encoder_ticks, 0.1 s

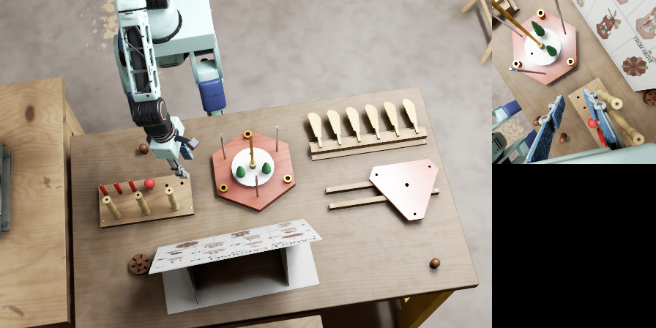R joints 6 24 4 107 11 47 -82, 508 23 146, 5 17 -98, 95 -31 0, 46. Torso joints 395. Base. Camera 1294 134 1747, -43 3 -90, 16 99 -4
2120,2319,2097,3265,2171,2584,1118,46,395,0,0,2048

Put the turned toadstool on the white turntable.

2185,2320,2077,3268,2183,2588,1080,46,395,0,0,2048
